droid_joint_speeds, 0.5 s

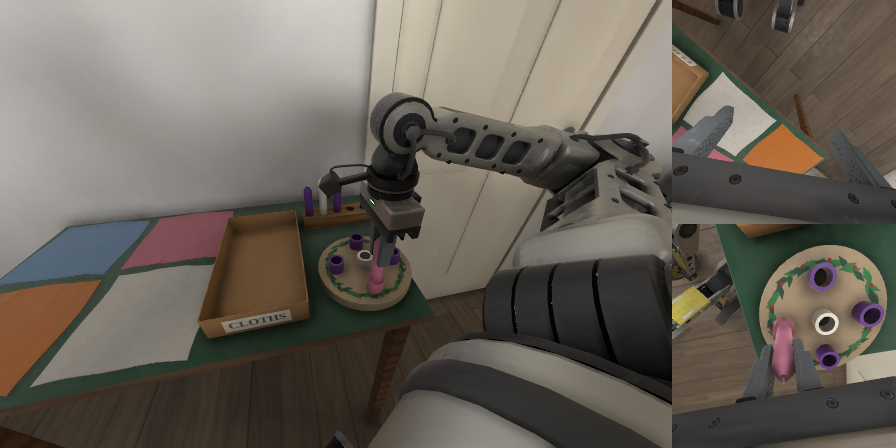R joints 134 88 -114 139 -74 102 -9, 261 -309 850, 0 0 -100, 88 -47 0, 21. L joints 142 41 -110 103 -50 98 -122, 366 170 1005, 0 0 -100, 0 100 0, 110. Torso joints 226. Base. Head -43 36. Camera 104 -60 1116, 60 -55 -58, -68 -73 0

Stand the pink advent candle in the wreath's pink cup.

[-0.08, 0.03, -0.05, 0.03, -0.11, -0.07, -0.02, 0.86, 0.00, 0.00, 0.00, 0.00, 0.00, 0.00, 0.00, 0.00, 0.000, 0.000, 0.000, 0.000, 0.00, 0.00]
